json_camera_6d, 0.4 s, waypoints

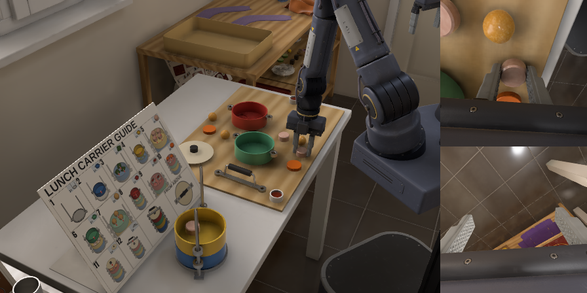R 718 -420 1692, 1 82 58, -88 28 -39, 110. L 259 12 1522, -4 88 48, 91 24 -35, 33. Base. Camera 918, -1 -82 -58
{"right": {"position": [0.718, -0.420, 1.692], "rotation": [0.481, 0.500, -0.720, -0.877, 0.284, -0.388], "gripper": 0.110}, "left": {"position": [0.259, 0.012, 1.522], "rotation": [0.422, -0.421, 0.803, 0.905, 0.239, -0.351], "gripper": 0.033}, "base": [0.000, 0.000, 0.000]}

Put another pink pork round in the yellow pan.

{"right": {"position": [0.718, -0.420, 1.692], "rotation": [0.481, 0.501, -0.720, -0.877, 0.284, -0.388], "gripper": 0.110}, "left": {"position": [0.244, -0.031, 1.470], "rotation": [0.430, -0.418, 0.800, 0.902, 0.243, -0.358], "gripper": 0.029}, "base": [0.000, 0.000, 0.000]}
